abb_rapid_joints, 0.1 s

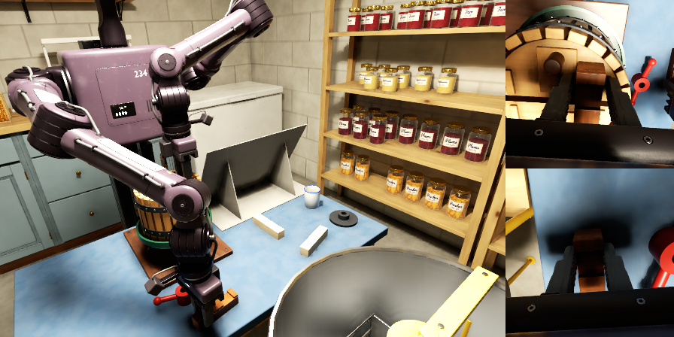R joints 84 -1 -123 44 -62 18 44, 593 -61 25, 0 0 -100, -99 -12 0, 27. L joints 123 18 -112 120 -65 22 100, 364 31 242, 0 0 -100, 100 -1 0, 36. Torso joints 673. Base. Camera 1048 -224 584, -75 52 -41, 59 81 -5
T_ROB_R: MoveAbsJ [83.6,-0.9,-122.7,43.7,-61.7,18.0,44.0], vmax, fine, tool0;
T_ROB_R: g_MoveTo 27.0;
T_ROB_L: MoveAbsJ [123.2,18.2,-111.9,120.2,-64.9,21.7,100.1], vmax, fine, tool0;
T_ROB_L: g_MoveTo 36.3;
Set_torso [673.5];
Set_base [0.0,0.0,0.0];

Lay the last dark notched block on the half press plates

T_ROB_R: MoveAbsJ [86.0,0.9,-121.1,47.4,-63.4,17.3,44.7], vmax, fine, tool0;
T_ROB_R: g_MoveTo 0.4;
T_ROB_L: MoveAbsJ [125.1,19.1,-110.1,120.4,-66.3,24.4,100.0], vmax, fine, tool0;
Set_base [0.0,-0.1,0.0];
